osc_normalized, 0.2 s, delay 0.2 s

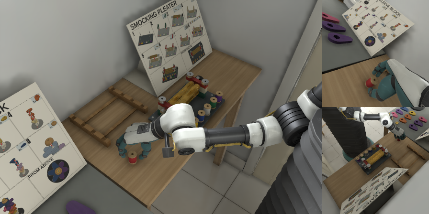R 548 -272 36, 17 -4 -98, 95 -25 17, 40, tips 15 19 124, 23 74 126, 6 74 125, -10 40 66, -21 39 59. Base. Camera 559 261 789, -12 -69 -71, -99 14 3

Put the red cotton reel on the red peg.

[0.000, 0.000, 0.000, 0.000, 0.000, 0.000, 0.42, 0.000, 0.006, 0.000, 0.000, -0.009, 0.000, 0.000, -0.006, 0.000, 0.000, 0.000, 0.000, 0.000, 0.000, 0.000, 0.000, 0.000, 0.000]
